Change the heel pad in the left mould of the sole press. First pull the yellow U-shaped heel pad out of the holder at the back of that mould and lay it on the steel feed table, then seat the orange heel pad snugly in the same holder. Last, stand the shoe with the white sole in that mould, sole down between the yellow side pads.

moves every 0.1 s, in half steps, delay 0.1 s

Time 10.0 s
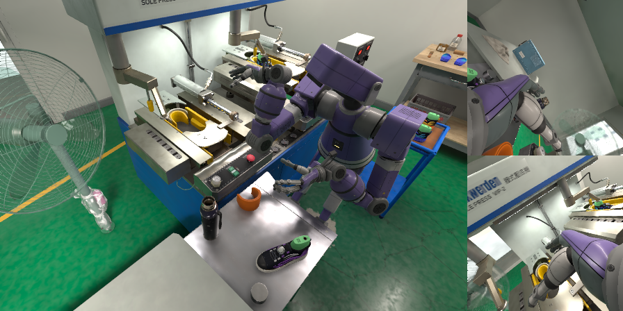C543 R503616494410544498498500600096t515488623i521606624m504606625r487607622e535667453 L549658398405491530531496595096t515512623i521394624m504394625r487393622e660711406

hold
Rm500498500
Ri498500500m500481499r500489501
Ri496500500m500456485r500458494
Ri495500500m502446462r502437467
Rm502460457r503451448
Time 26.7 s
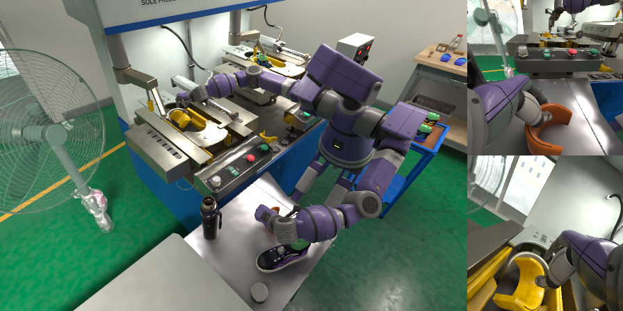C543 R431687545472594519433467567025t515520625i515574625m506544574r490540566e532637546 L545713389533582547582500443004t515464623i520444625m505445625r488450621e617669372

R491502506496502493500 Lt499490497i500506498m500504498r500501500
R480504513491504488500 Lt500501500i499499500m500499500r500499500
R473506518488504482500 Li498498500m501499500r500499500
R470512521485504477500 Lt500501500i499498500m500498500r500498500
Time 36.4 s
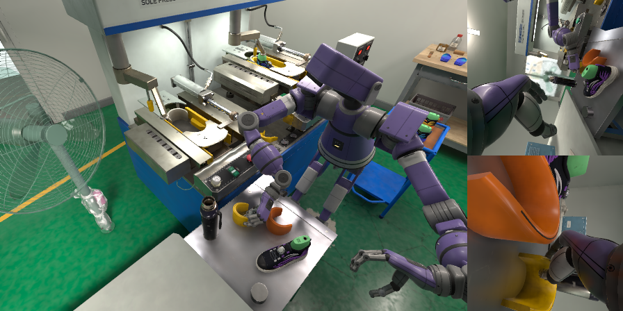C543 R520714383421561499500498400011t514530623i515568625m506545564r490542558e522657468 L590660307426564480553536423057t515489624i521417625m504417625r488416622e673659354

Rt501490501i500508500m500498508r500499505
Ri500500501m500499508r500499505
Ri500497500
Ri500498500r500499503
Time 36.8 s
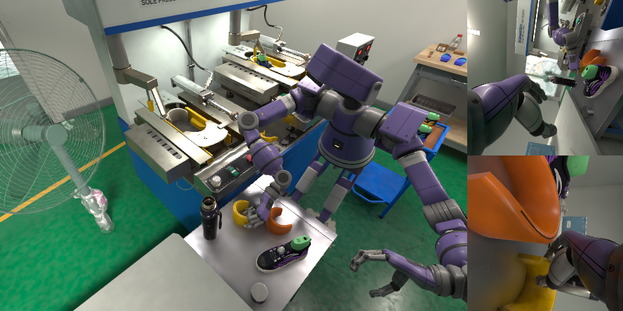C543 R520714383421561499500498400024t515520624i515574626m506543573r490541564e522657468 L590660307426564480553536423057t515489624i521417625m504417625r488416622e673659354

Rm500500501
R502498500
R506482501
R510462500
R513450501
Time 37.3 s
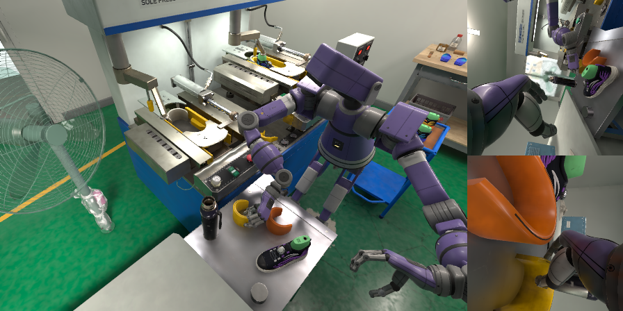C543 R521711383421561499500497400024t515520624i515574625m506543574r490540566e522656468 L590660307426564480553536423057t515489624i521417625m504417625r488416622e673659354

R517448502t500497500i500503500e491468498
R525444503501496494500t500491500i500509500
R536440504503490487500t500486500i500514500
R553442509506484480500t500483500i500516500
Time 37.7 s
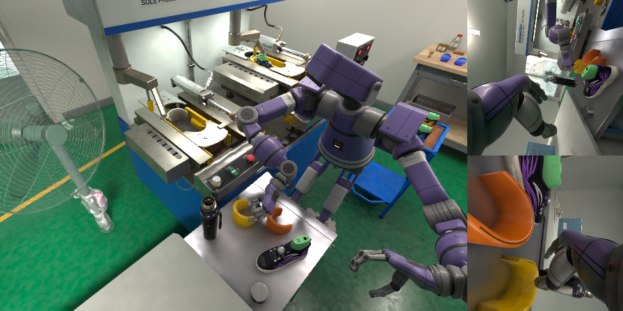C543 R527699384423564496503498400036t515512624i515583625m506543574r490540566e520649469 L590660307426564480553536423057t515489624i521417625m504417625r488416622e673659354

R571454513505482476500t500482500i500517500
R585470514504482474500t500483499i500516499
R598486515506482474500t500488498i500511498e500488492
R600498516508480474500e503494487
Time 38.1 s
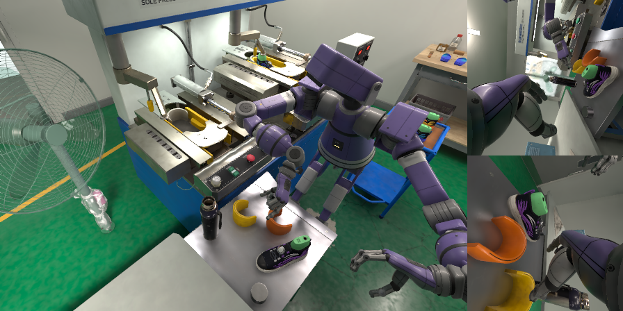C543 R544693386437577490516500401068t515491624i515603624m506543574r490540566e519646470 L590660307426564480553536423057t515489624i521417625m504417625r488416622e673659354

R598502517506480474500e505502487
R592516516506482472500e508516488
R583528512504482474500t500499500e508524490
R559534509504486481500
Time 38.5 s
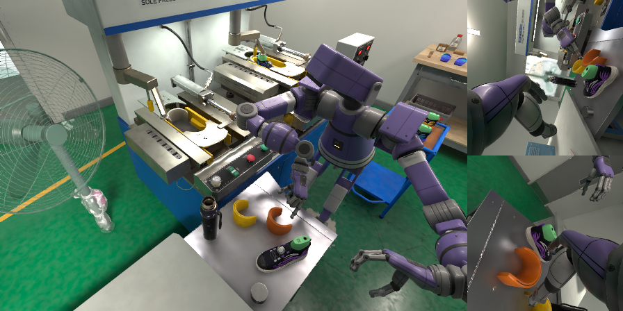C543 R563696390453587486530500404072t515488623i515605624m506543574r490540566e520648467 L590660307426564480553536423057t515489624i521417625m504417625r488416622e673659354

R538530506503490485500
R521520503502494491500
R509510502501498496500
hold
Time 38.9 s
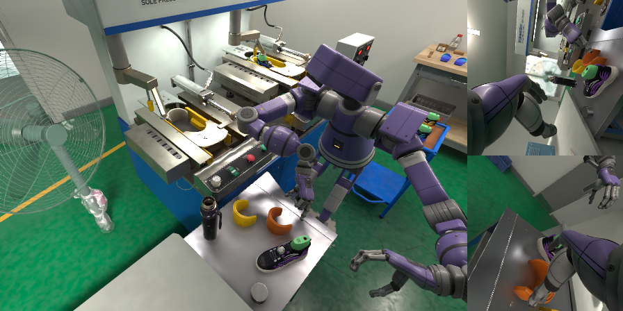C543 R569701390460590485534500406072t515488623i515605624m506543574r490540566e521651467 L590660307426564480553536423057t515489624i521417625m504417625r488416622e673659354

R500502500
hold
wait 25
R495518495
R488536490
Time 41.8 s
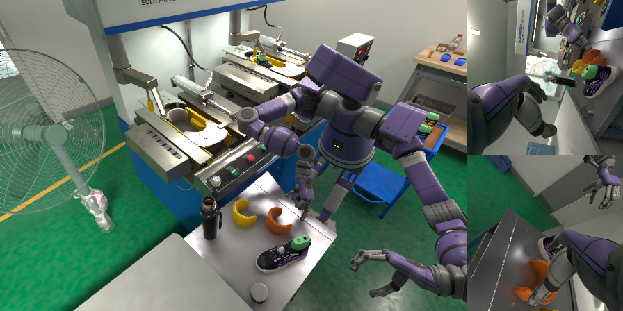C543 R569702390460591485534500406072t515488623i515605624m506543574r490540566e521652467 L590660307426564480553536423057t515489624i521417625m504417625r488416622e673659354

R483548489500502500500
R483548489
R483540489
R484528491
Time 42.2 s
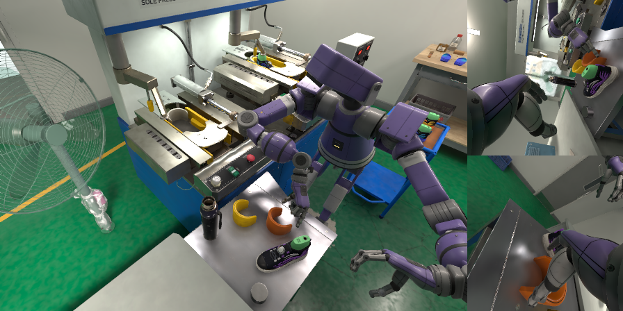C543 R566711388460591486533500406072t515488623i515605624m506543574r490540566e522657469 L590660307426564480553536423057t515489624i521417625m504417625r488416622e673659354

R484520493500500500500e499500504
R485518495
hold
hold
